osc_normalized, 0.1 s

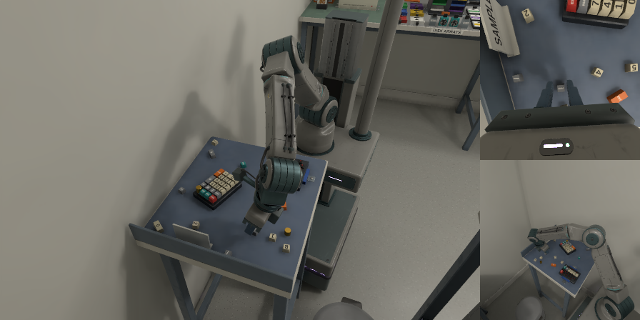R 617 26 881, 1 -32 -95, -100 -2 0, 27. Base. Camera 1063 278 1563, -63 -40 -66, -50 86 -4

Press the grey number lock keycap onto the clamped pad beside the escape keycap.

[-0.002, 0.000, -0.014, 0.000, 0.001, 0.013, 0.51, 0.000, 0.000, 0.000]
